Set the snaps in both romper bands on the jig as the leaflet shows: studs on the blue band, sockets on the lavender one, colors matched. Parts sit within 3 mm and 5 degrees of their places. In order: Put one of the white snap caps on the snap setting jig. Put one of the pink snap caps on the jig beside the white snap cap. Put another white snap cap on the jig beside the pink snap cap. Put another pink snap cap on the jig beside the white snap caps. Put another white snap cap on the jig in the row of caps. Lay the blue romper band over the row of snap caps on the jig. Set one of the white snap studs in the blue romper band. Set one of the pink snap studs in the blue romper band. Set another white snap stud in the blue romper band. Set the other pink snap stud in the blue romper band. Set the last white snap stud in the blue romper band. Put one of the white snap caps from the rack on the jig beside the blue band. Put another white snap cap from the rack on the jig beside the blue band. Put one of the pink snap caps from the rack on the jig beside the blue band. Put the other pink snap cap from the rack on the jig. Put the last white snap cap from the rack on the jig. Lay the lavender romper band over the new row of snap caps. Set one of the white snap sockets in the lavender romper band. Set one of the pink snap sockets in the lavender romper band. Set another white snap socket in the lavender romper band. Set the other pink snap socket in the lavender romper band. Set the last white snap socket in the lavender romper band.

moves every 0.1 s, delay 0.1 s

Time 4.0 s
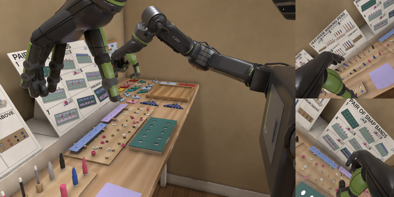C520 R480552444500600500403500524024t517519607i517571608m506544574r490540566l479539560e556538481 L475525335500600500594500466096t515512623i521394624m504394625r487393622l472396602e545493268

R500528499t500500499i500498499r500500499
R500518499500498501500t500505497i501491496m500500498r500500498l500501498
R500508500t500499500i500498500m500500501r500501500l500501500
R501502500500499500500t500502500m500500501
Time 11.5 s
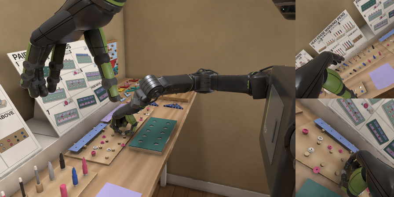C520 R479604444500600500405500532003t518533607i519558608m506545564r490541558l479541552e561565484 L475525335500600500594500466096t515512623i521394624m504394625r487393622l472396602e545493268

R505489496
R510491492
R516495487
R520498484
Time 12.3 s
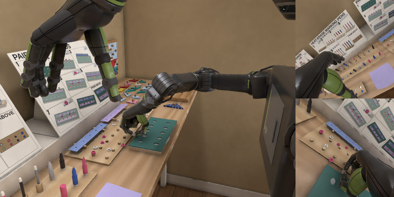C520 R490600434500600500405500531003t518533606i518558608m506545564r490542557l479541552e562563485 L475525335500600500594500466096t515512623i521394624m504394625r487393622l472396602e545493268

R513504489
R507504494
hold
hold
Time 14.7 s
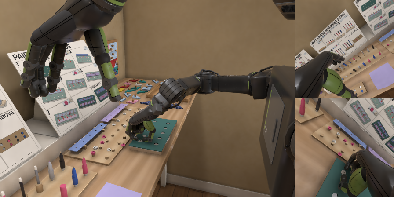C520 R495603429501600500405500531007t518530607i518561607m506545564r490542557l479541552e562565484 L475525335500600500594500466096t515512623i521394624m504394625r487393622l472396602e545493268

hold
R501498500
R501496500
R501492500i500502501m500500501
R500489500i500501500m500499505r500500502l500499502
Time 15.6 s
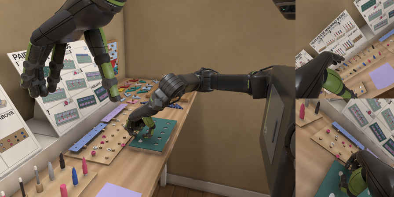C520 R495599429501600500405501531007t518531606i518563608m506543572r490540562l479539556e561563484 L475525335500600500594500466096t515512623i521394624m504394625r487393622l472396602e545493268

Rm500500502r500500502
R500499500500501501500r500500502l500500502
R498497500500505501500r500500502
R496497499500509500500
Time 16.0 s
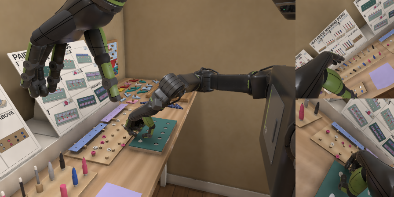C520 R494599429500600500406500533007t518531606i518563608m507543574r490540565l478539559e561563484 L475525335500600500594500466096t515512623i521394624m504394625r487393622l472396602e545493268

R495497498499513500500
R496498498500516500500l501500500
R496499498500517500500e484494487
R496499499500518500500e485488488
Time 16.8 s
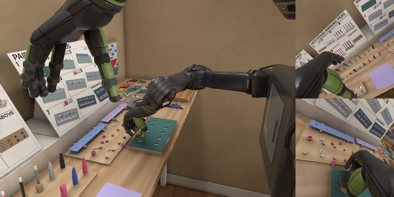C520 R490599428500600499431501572007t518531606i518563608m507543574r490541566l479539559e549558475 L475525335500600500594500466096t515512623i521394624m504394625r487393622l472396602e545493268

R497498499500517500500e488485486
R497499500500517500500e488486485 Le500498499
R496498499500517500500e489486485
R497501499500517500500e489489484 Le500503501
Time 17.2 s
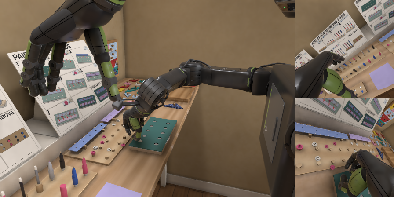C520 R488599427500600499452501588007t518531606i518563608m507543574r490541566l479539559e544551469 L475525335500600500594500466096t515512623i521394624m504394625r487393622l472396602e545492268

R496498499500517500500e490487484
R498500499500517499500e490490484 Le500505502
R497496499500517500500e491488484
R496498500500517501500e491488484
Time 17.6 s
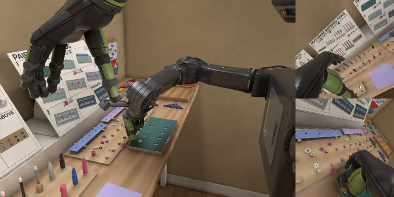C520 R486598426500600499476501597007t518531606i518563608m507543574r490541566l479539559e540547462 L475524335500600500594500466096t515512623i521394624m504394625r487393622l472396602e545494269

R497502500500517500500e492491483
R497499499500517500500e493490483
R498499499500518500500e493492483
R496497499500517500500e493491483
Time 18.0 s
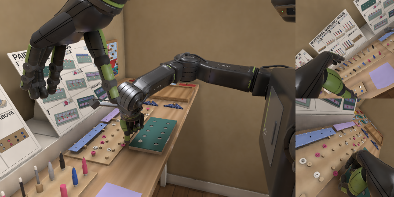C520 R484599426500600500503500600007t518531606i518563608m507543574r490541566l479539559e536542455 L475525335500600500594500466096t515512623i521394624m504394625r487393622l472396602e545494268

R496504499500516500500e493494482
R496507498500514500500e494497483
R496508499500508500500
R497506500500503500500e498500492
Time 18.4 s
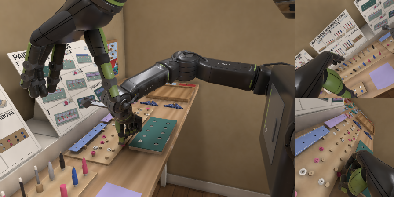C520 R482601425500600500525500597007t518531606i518563608m507543574r490541566l479539559e533539448 L475525335500600500594500466096t515512623i521394624m504394625r487393622l472396602e545493268

R500504500
hold
R501498500500500501500
hold
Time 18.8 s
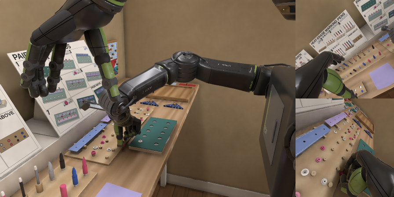C520 R481602425500600500526500596007t518531606i518563608m507543574r490541566l479539559e533540446 L475525335500600500594500466096t515512623i521394624m504394625r487393622l472396602e545493268

R501499501
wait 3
R502499501
hold
R501499501
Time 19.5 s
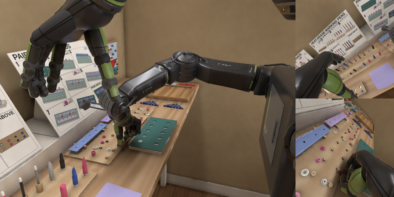C520 R481602425499600500526500596007t518531606i518563608m507543574r490541566l479539559e533539446 L475525335500600500594500466096t515512623i521394624m504394625r487393622l472396602e545493268

hold
hold
R501501500
R501503499e499498496
R501504499
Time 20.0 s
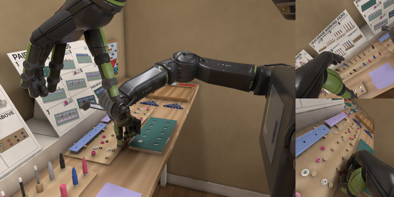C520 R481603425500600500527500596007t518531606i518563608m507543574r490541566l479539559e533540446 L475525335500600500594500466096t515512623i521394624m504394625r487393622l472396602e545493268

R501504499e499497495
R501505500
R501503500
hold
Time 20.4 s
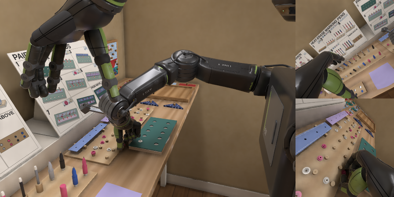C520 R481605424499600500527500596007t518531606i518563608m507543574r490541566l479539559e533539445 L475525335500600500594500466096t515512623i521394624m504394625r487393622l472396602e545494268

hold
Rt500504500i500497500
Rt500505500i500495500
hold
Ri501495500
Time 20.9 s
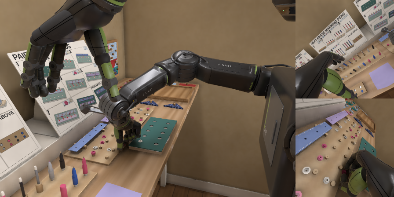C520 R481606424499600500527500596003t518534606i518561607m507543574r490541566l479539559e532539445 L475525335500600500594500466096t515512623i521394624m504394625r487393622l472396602e545494268

Rt500499499i500499499
Rt500501498i500497498m500500498r500500497l500500498
Ri500498498m500500497
R501500501t500503498i500497499m500500497r500500497l500500497
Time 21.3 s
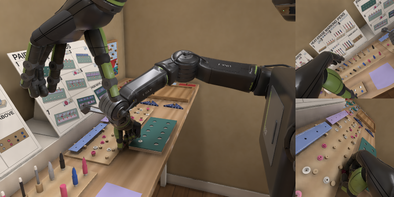C520 R481606424499600500527500596002t518534606i518559607m507543573r490541565l479539558e532539445 L475525335500600500594500466096t515512623i521394624m504394625r487393622l472396602e545494268

Rm500500497r500500497
R501500501m500500497r500500497l500500498
Rm500500497r500500497l500501498
Rt501503499m500500497r500500497l501501498
hold
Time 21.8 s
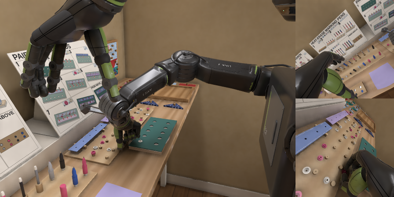C520 R481606424499600500527500596002t518534606i518559607m507543568r490540560l479540555e532539445 L475525335500600500594500466096t515512623i521394624m504394625r487393622l472396602e545494268

Rm500500497r500501498l500501498
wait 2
R501496501m500501499r500501499
R501493501
R501490501
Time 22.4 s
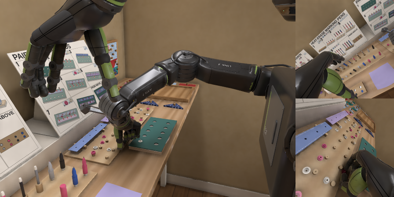C520 R481605424500600500526500596002t518534606i518559607m507543565r490541558l479541553e532539445 L475525335500600500594500466096t515512623i521394624m504394625r487393622l472396602e545494268

R502489501
R505488503500498500500e503487504
R510489507500494500500e507481508
R514492511500490500500
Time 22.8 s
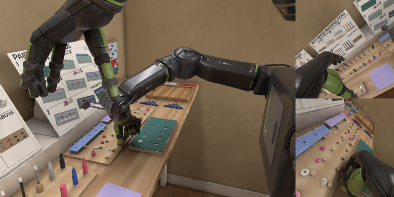C520 R482601425500600500525500597003t518534606i518559607m507544564r490542557l479541552e533535446 L475525335500600500594500466096t515512623i521394624m504394625r487393622l472396602e545493268

R518497513500486499500
R518497513500484500500
R519499513500483500500
R518499513500484500500
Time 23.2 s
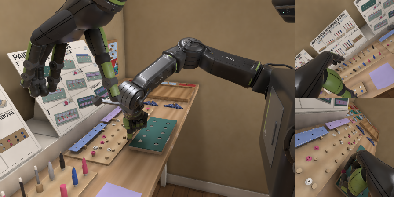C520 R488599430500600500506500600003t518534606i518559607m507544564r490542557l479541552e539529455 L475525335500600500594500466096t515512623i521394624m504394625r487393622l472396602e545494269

R518500513500484499500
R517502514500484499500
R517504514500486500500
R513506510500490500500
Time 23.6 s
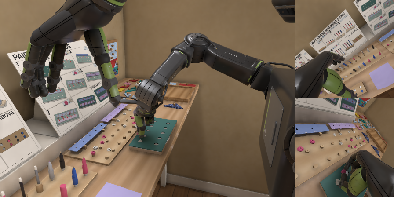C520 R495600435500600500481500598002t518534606i518559607m507544564r490542557l479541552e546526465 L475525335500600500594500466096t515512623i521394624m504394625r487393622l472396602e545494269

R508507506500495500500
Rt500504499i501496499
R502501501
hold
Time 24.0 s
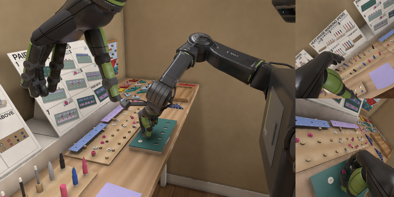C520 R499603438500600500472500596002t518534606i518559608m507544564r490542557l479541552e550527470 L475525335500600500594500466096t515512623i521394624m504394625r487393622l472396602e545494269

hold
hold
hold
R501500501
hold
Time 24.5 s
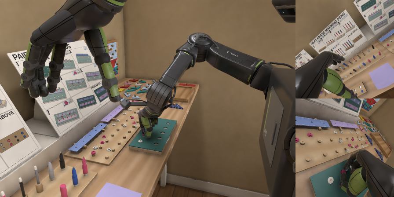C520 R499603438500600500472500596002t518534607i519558608m507544564r490542557l479541552e550527470 L475525335500600500594500466096t515512623i521394624m504394625r487393622l472396602e545494269

R502500502
hold
R501500501
hold
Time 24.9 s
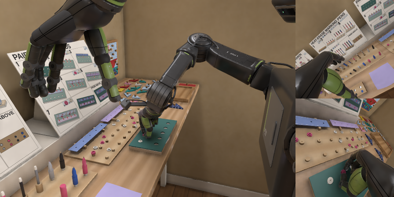C520 R499603439500600500472500596002t518534607i519558608m507544564r490542557l479541552e550527470 L475525335500600500594500466096t515512623i521394624m504394625r487393622l472396602e545494269

hold
hold
hold
hold
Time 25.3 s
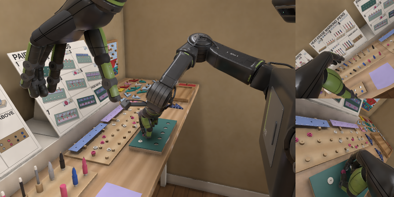C520 R499603439500600500472500596002t518534607i519558608m507544564r490542557l479541552e550527470 L475525335500600500594500466096t515512623i521394624m504394625r487393622l472396602e545494269

hold
Rt500502499i500498499
Rt500500499i500499500
Rt500498500i500502500
Rt500496502i500504500
Rt500496500
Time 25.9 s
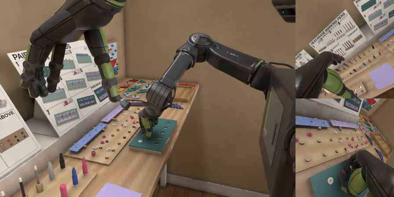C520 R499603439500600500472500596003t518533606i519558608m507544564r490542557l479541552e550527470 L475525335500600500594500466096t515512623i521394624m504394625r487393622l472396602e545494269

Rt500499500
Rt500499500
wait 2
Ri500501500
hold
R502496500
R501492500
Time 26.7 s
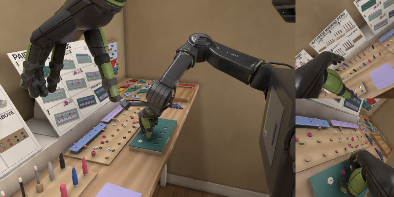C520 R499603439500600500472500596008t518531607i519562608m507544564r490542557l479541552e550527470 L475525335500600500594500466096t515512623i521394624m504394625r487393622l472396602e545494269

R501488500m500499503r500500502l500500502
R501490501i499501500m500500506l500500503
R501495501m500499507r500498506l500499503
Rm500500506r500499505l500500503
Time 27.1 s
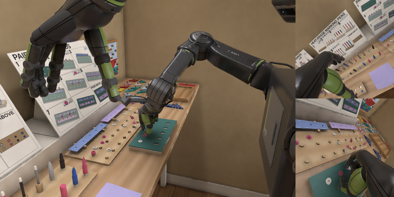C520 R499600439500600500472500596008t518530607i518563608m507543567r490542559l478541554e551525471 L475525335500600500594500466096t515512623i521394624m504394625r487393622l472396602e545494269

R501499500m500500504r499500503l501498503
Rr500500502l501498503
Rt500500499r500500502l501499503
R501499502
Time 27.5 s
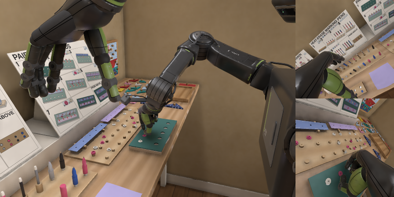C520 R499599439500600500472500596008t518530607i518564608m507543573r490541564l479539558e551525471 L475525335500600500594500466096t515512623i521394624m504394625r487393622l472396602e545494269

R498498507500502500500r500500501l500500501
R494496514500505500500
R491497523500509500500m499500501
R489499529500512501500
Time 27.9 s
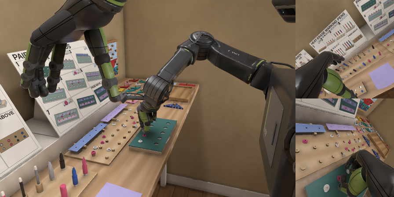C520 R497599443500600500477500597008t518530606i518564608m507543573r490541566l479539560e551525471 L475525335500600500594500466096t515512623i521394624m504394625r487393622l472396602e545494269

R488500532500513501500m500500501
R487499532500513500500e500502502
R487499532500513500500
R486499533500513501500
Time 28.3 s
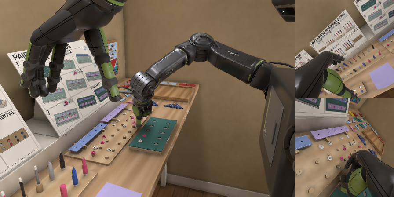C520 R491599457500600500496500600008t518530606i518564608m506543574r490541566l479539560e552527473 L475525335500600500594500466096t515512623i521394624m504394625r487393622l472396602e545494268

R486499533500513500500
R486498532500512500500
R486499531501512501500
R486499531501513501500
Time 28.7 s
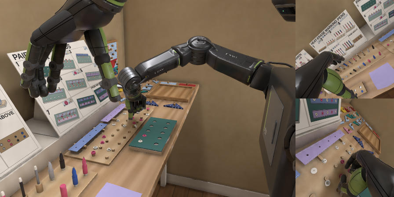C520 R485599471501600499516501599008t518530606i518564608m507543574r490541566l479539560e550530472 L475525335500600500594500466096t515512623i521394624m504394625r487393622l472396602e545494268

R487498531500513500500
R487499532500513500500
R487502531501512501500
R489505527501510501500
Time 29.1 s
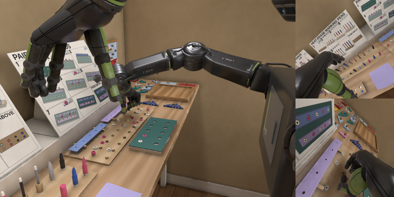C520 R479599484501600499535501594008t518530606i518564608m507543574r490541566l479539560e546535468 L475525335500600500594500466096t515512623i521394624m504394625r487393622l472396602e545494268

R493507518501507501500
R497507509
R500504503
hold
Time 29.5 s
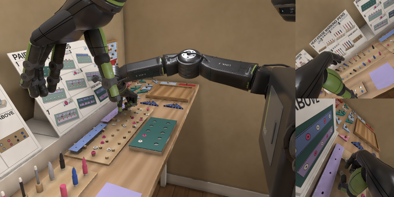C520 R476602491500600500543500591008t518530606i518564608m507543574r490541566l479539560e541541463 L475525335500600500594500466096t515512623i521394624m504394625r487393622l472396602e545494268

R501499500500500500500
hold
hold
hold
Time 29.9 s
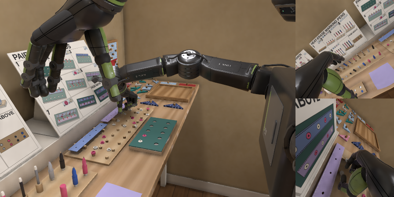C520 R476602491500600500542500591008t518530606i518564608m507543574r490541566l479539560e541541463 L475525335500600500594500466096t515512623i521394624m504394625r487393622l472396602e545494268

R502499501
R502500501
R502502501
R502505500
R502506500
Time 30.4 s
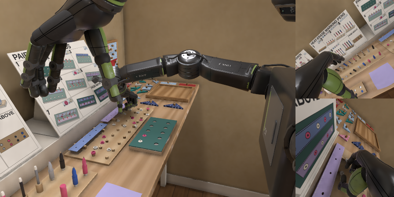C520 R476603491500600500542500591008t518530606i518564608m507543574r490541566l479539560e541541464 L475525335500600500594500466096t515512623i521394624m504394625r487393622l472396602e545494268

R502505500
R502503500
R502502500
R502501500
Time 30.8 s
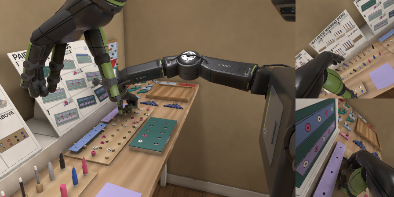C520 R476605491500600500542500591008t518530606i518564608m507543574r490541566l479539560e541542464 L475525335500600500594500466096t515512623i521394624m504394625r487393622l472396602e545494268

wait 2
Rt499503500i500497500
Rt500505500i501496500
Ri501496500
Ri500496500
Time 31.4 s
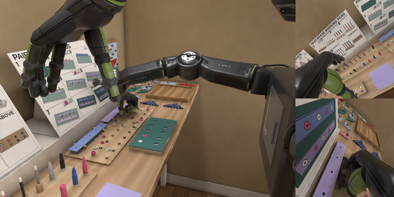C520 R476606491500600500542500591005t517533606i518561607m507543574r490541566l479539560e541543464 L475525335500600500594500466096t515512623i521394624m504394625r487393622l472396602e545494268

Ri500496500
Rt500499499i500499499m500500499
Rt500501498i500498498m500500497r500500497l500500498
Rl501500497
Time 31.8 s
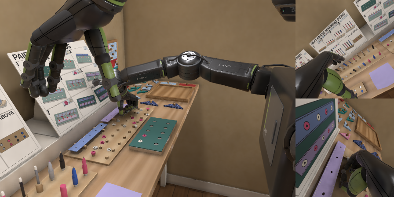C520 R476605491500600500543500591002t518534606i518559608m507543574r490541566l479539560e541543464 L475525335500600500594500466096t515512623i521394624m504394625r487393622l472396602e545494268

R501500500t500503499i500498500m500500497r500500497
Rt500501500m500500497r500500497l501501497
Rm500500497
Rm500500497r500501498l500501498
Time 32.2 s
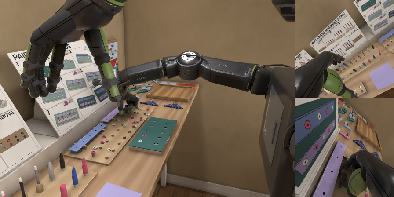C520 R476606491500600500542500591002t518534606i518559607m507543570r490540562l479539556e541543464 L475525335500600500594500466096t515512623i521394624m504394625r487393622l472396602e545494268

hold
Rt500502499
Rt500503499i500497499m500501499r499501499l500501499
Rm500501498r499501498
Rl500501498
R501499500m500500498r500500498
R501497500
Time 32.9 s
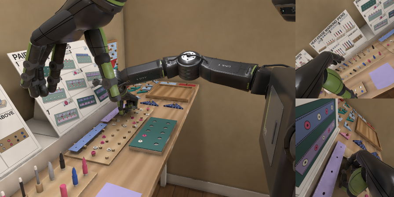C520 R476606491500600500542500591003t518534606i518559607m507544566r490542559l478541553e541543464 L475525335500600500594500466096t515512623i521394624m504394625r487393622l472396602e545494268

R501494500
R502491500t500502499i500498499m500500501
R502489500m500500502r500500501l500499501
R503488497500498500500r500500502
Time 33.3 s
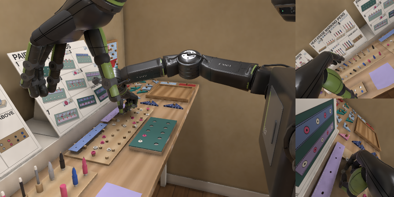C520 R476603491500600500542500591002t517534606i518558607m507544565r490542558l478541552e541542464 L475525335500600500594500466096t515512623i521394624m504394625r487393622l472396602e545494268

R505489493500494500500m500500502l501499502
R511492486500491500500
R516495479500489501500
R518497475500489500500
